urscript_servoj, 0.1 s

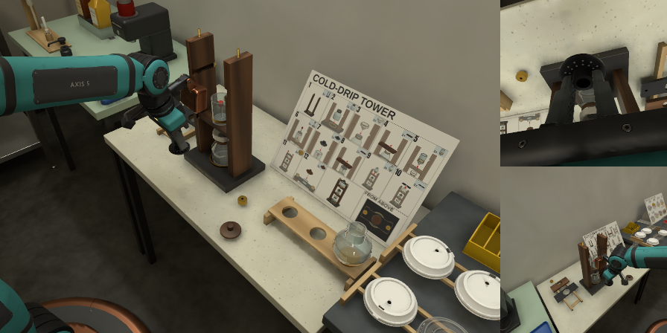R joints 2 -11 123 -5 54 19, 576 -32 152, 25 -8 -97, 32 95 0, 22. Base. Camera -48 -600 804, 65 37 -67, 50 -87 0
servoj([0.0300, -0.1888, 2.1435, -0.0931, 0.9352, 0.3370])
rq_move(204)
set_base([0.000, 0.000, 0.0000])

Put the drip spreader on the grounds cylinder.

servoj([0.0559, -0.1839, 2.0301, -0.0809, 1.0422, 0.2982])
rq_move(255)
